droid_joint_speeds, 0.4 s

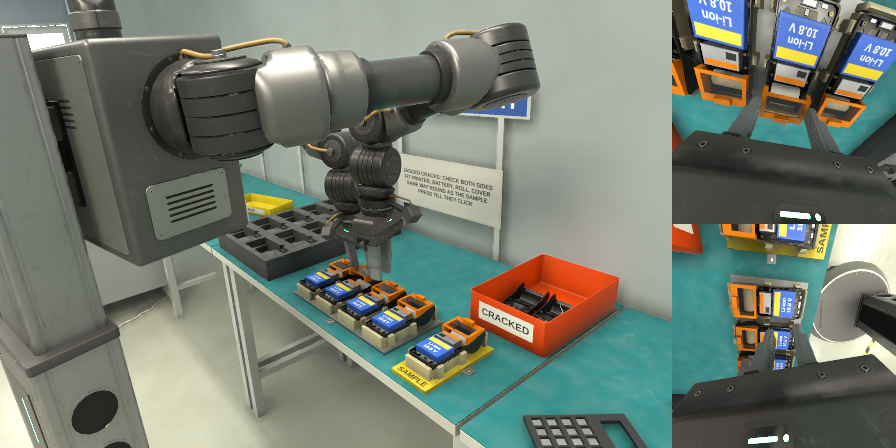R joints 94 30 -113 126 -71 -10 87, 401 -207 147, 0 0 -100, -99 -12 0, 25. L joints 79 -11 -106 71 -70 -13 159, 509 -68 76, 15 -3 -99, 21 98 0, 61. Torso joints 701. Base. Camera -259 -732 553, 68 65 -34, 67 -74 -8

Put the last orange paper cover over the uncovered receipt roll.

[0.00, 0.00, 0.00, 0.00, 0.00, 0.00, 0.00, 0.77, -0.04, 0.01, -0.03, 0.02, 0.05, -0.09, 0.01, 0.55, 0.000, 0.000, 0.000, 0.000]
